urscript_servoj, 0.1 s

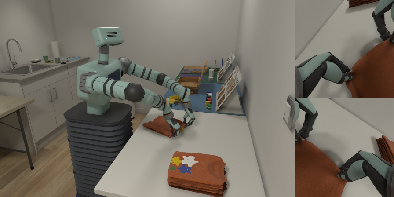R joints 93 43 -102 100 81 -71 137, 510 -81 20, -19 24 -95, 88 -39 -27, 1, tips 14 29 105, 18 42 106, 3 42 106. L joints 70 32 -61 74 86 -77 55, 569 51 19, -31 -2 -95, -88 39 28, 0, tips 14 -28 105, 18 -41 105, 3 -39 106. Torso joints 226. Base. Camera 707 -1239 690, -27 90 -35, 96 28 -3
servoj([1.6313, 0.7454, -1.7792, 1.7426, 1.4133, -1.2382, 2.3846]) # right
rq_move(252) # right
set_thumb([0.014, 0.029, 0.105]) # right
set_index([0.018, 0.042, 0.106]) # right
set_middle([0.003, 0.042, 0.106]) # right
servoj([1.2232, 0.5602, -1.0706, 1.2955, 1.4949, -1.3513, 0.9634]) # left
rq_move(255) # left
set_thumb([0.014, -0.028, 0.105]) # left
set_index([0.018, -0.041, 0.105]) # left
set_middle([0.003, -0.039, 0.106]) # left
set_torso([0.226])
set_base([0.000, 0.000, 0.0000])

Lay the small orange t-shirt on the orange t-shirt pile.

servoj([1.6414, 0.7470, -1.7806, 1.7521, 1.4179, -1.2508, 2.3949]) # right
rq_move(255) # right
set_thumb([0.017, 0.062, 0.089]) # right
set_index([0.016, 0.021, 0.094]) # right
set_middle([0.004, 0.032, 0.099]) # right
servoj([1.2238, 0.5697, -1.0700, 1.3165, 1.4854, -1.3513, 0.9762]) # left
set_thumb([0.017, -0.061, 0.089]) # left
set_index([0.016, -0.023, 0.095]) # left
set_middle([0.005, -0.028, 0.099]) # left
set_base([0.000, 0.000, 0.0001])
